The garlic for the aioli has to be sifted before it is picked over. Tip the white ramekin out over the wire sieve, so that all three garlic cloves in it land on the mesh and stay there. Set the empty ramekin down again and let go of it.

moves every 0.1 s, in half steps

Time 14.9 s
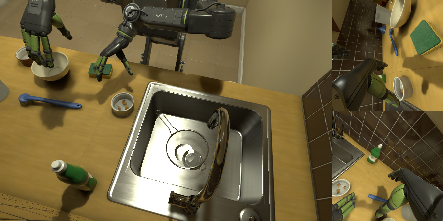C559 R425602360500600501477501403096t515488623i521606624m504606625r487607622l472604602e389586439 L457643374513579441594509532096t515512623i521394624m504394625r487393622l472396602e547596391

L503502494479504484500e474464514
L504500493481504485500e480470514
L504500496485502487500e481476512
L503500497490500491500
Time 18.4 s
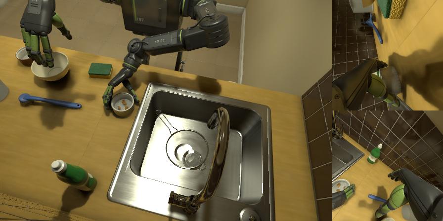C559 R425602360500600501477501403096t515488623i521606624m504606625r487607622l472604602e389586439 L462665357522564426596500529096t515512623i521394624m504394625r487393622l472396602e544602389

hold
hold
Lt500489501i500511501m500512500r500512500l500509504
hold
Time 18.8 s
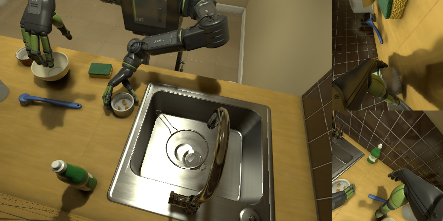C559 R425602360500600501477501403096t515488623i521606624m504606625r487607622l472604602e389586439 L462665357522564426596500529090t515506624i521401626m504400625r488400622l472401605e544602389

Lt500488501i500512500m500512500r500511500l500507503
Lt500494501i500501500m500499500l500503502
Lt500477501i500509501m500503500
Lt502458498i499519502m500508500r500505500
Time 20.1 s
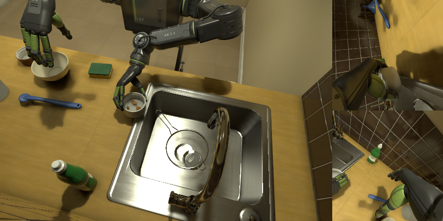C559 R426601360500600501477501403096t515488623i521606624m504606625r487607622l472604602e389586439 L477655350533566432590500544078t517498625i521406626m503404625r487405622l473408608e555596392

L580498462515474508500e554502511
L572502465521476513500e554510511
L565504467522478517500e553514513
L559508470522480517500
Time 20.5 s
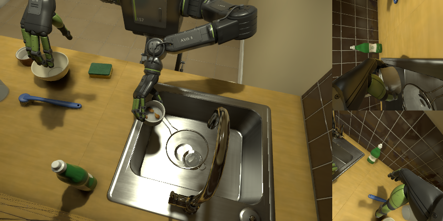C559 R426602360500600501477501403096t515488623i521606624m504606625r487607622l472604602e389586439 L493657342538578449580500560078t517498625i521406626m504404625r487405622l473408608e567598395

L558512471522482517500
L555520471522482520500t498454492r501508500
L552528472521484521500
L548534473521486521500
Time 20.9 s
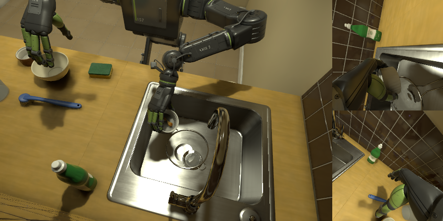C559 R426601360500600501477501403096t515488623i521606624m504606625r487607622l472604602e389586439 L505662336531590468571500570078t515498625i521406626m504404625r488405622l473408608e577603397

L545542476520486520500
L536540481515488516500e520524505
L525534487511492512500e511516502
L512522495505496507500
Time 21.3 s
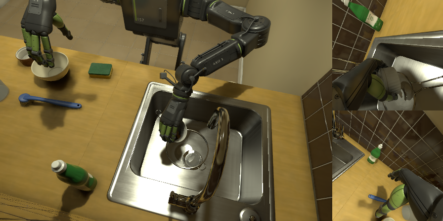C559 R426601360500600501477501403096t515488623i521606624m504606625r487607622l472604602e389586439 L513671331521596482565500576078t514498625i521406626m504404625r488405621l473408608e582609399

L504508501
L500498503500500500500
hold
Lt502454492i499526499
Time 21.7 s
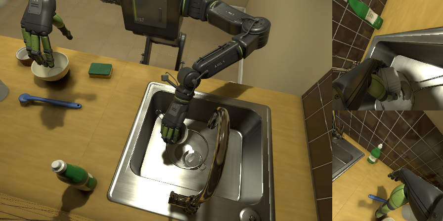C559 R426601360500600501477501403096t515488623i521606624m504606625r487607622l472604602e389586439 L514673331520597483564500576078t514498625i521406626m504404625r488405621l473408608e583610399

L500494500503498503500
L499492499506496508500
L500492497511492515500
L501490493515488522500
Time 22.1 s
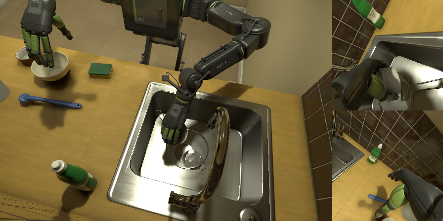C559 R426602360500600501477501403096t515488623i521606624m504606625r487607622l472604602e389586439 L514672331514598489562500579078t515498625i522406626m504404625r488405621l473408608e583611399

L504490490518486524500
L505490491519484527500
L505492491520484529500
L507492490519486530500t502455493i498525499
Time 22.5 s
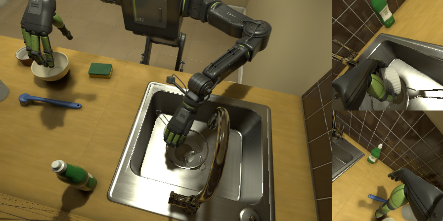C559 R426602360500600501477501403096t515488623i521606624m504606625r487607622l472604602e389586439 L514671329497600502554500584078t515498625i522406626m504404625r488405621l473408608e585614399

L508494491516486530500
L511496491516486530500
L511496491516486530500
L512496492515486532500
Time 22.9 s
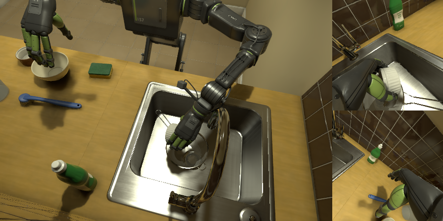C559 R426601360500600501477501403096t515488623i521606624m504606625r487607622l472604602e389586439 L515671327473595514545500590078t515498625i521406626m504404625r488405621l473408608e588620401

L514496494513488533500
L517498493513488533500e513524509
L515496495513488533500
L515496495513488533500
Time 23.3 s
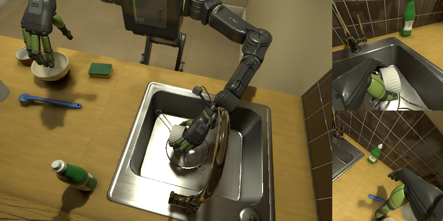C559 R426601360500600501477501403096t515488623i521606624m504606625r487607622l472604602e389586439 L518670325446582520535500594078t515498625i521406626m504404625r488405621l473408608e592625403

L515496495513490533500
L514496496510492531500
L515496498509492529500
L515496498507492528500
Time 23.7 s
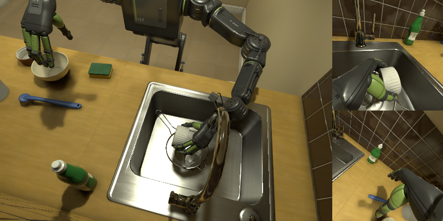C559 R426601360500600501477501403096t515488623i521606624m504606625r487607622l472604602e389586439 L521669323427565522528500596078t515498625i521406626m504404625r488405621l473408608e594632405

L513498498507494528500
L511498499507496525500
L511498499507496525500e497538506
L510498501507496525500e495544503
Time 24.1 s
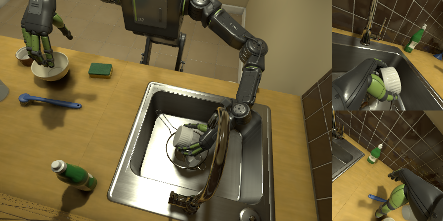C559 R426601360500600501477501403096t515488623i521606624m504606625r487607622l472604602e389586439 L524669322415547521524500597078t515498625i521406626m504404625r488405621l473408608e595640407

L509502502507498522500e493538505
L507500501504498517500e493530502
L504498501502498513500
hold
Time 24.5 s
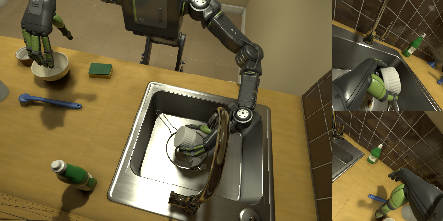C559 R426602360500600501477501403096t515488623i521606624m504606625r487607622l472604602e389586439 L526669322409534521523500597078t515498625i521406626m504404625r488405621l473408608e594646408

hold
hold
hold
Lt503456493r500508501
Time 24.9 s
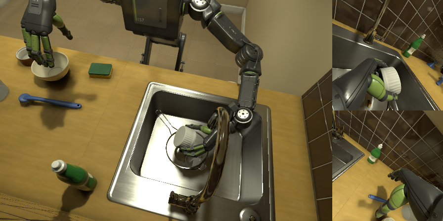C559 R426601360500600501477501403096t515488623i521606624m504606625r487607622l472604602e389586439 L526669322408534521522500597078t515498625i521406626m504404625r488405621l473408608e594646408

hold
L496496504
hold
L497498503
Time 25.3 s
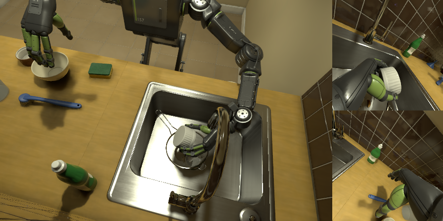C559 R426601360500600501477501403096t515488623i521606624m504606625r487607622l472604602e389586439 L525669322408534521522500597078t516498625i521406626m504405625r487405622l473408608e594646408

hold
Lt501457494i499524500m501513500
L497494503499502499500
L496486504494504495500
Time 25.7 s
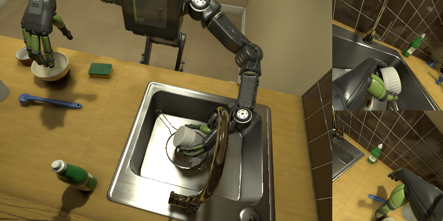C559 R426601360500600501477501403096t515488623i521606624m504606625r487607622l472604602e389586439 L525669322409535522523500597078t515498625i521406626m503405626r487405622l473408608e594646408

L492476506489504488500t501455493i499525499m502514499
L484468509483506483500e503488500
L478462513479508479500t502454492i499526499
L473462516476510476500
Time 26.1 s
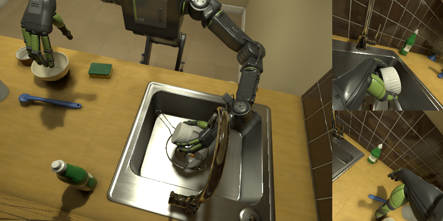C559 R426601360500600501477501403096t515488623i521606624m504606625r487607622l472604602e389586439 L522663324416550521529510595078t515498625i521406626m504405626r487405622l473408608e595643408

L470462519475512474500
L466466520475512474500t501455493i499525499
L464468522475510474500
L460472523475510474500
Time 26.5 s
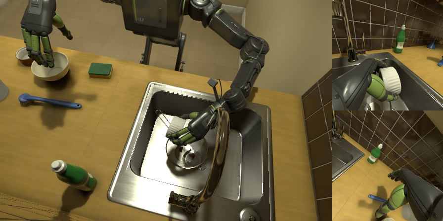C559 R426602360500600501477501403096t515488623i521606624m504606625r487607622l472604602e389586439 L515657328430569515540520589078t515498625i521407626m504405626r487405622l473408608e596637407

L456474525475510474500
L453478528476510473500t501456494i499524500
L452480530475510474500
L452482530475512474500t501455493i499525500e489470488
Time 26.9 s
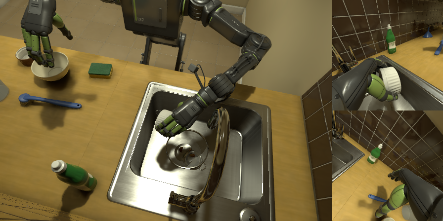C559 R426602360500600501477501403096t515488623i521606624m504606625r487607622l472604602e389586439 L505654333446584506551528581078t515499625i521406626m504405626r487405622l473408608e595632406

L451484531475512474500t501454492i499526499
L448484531475510474500
L448488531475510474500
L448490531476510473500
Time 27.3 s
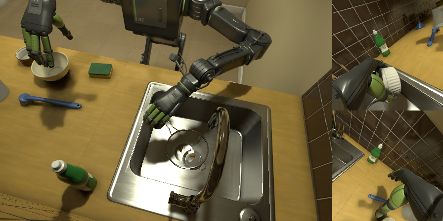C559 R426601360500600501477501403096t515488623i521606624m504606625r487607622l472604602e389586439 L495652339464593492563531571078t515499625i521407626m504405626r487405622l473408608e591626402

L448492531476510473500
L448494531475512474500t501455493i499525499
L451496531475512474500
L451498531475510474500e459476477
